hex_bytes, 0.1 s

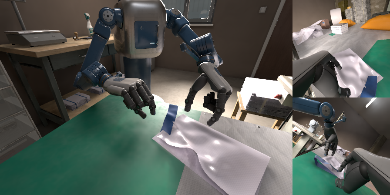R 2 309 427, 51 79 -32, 67 -61 -43, 13, tips 22 42 176, 25 90 178, 6 61 105, -14 57 94, -30 56 85. L 198 300 406, -35 91 -22, -55 -1 83, 52, tips 21 -16 177, 21 -117 178, 9 -62 106, -14 -57 94, -30 -55 85. Camera 1062, 0 49 87, 100 0 0

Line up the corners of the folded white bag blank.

800800800800800800E778008008008118078008008008008008008008008008008008008008008008009DC800800800800800800800800800800800800800800800
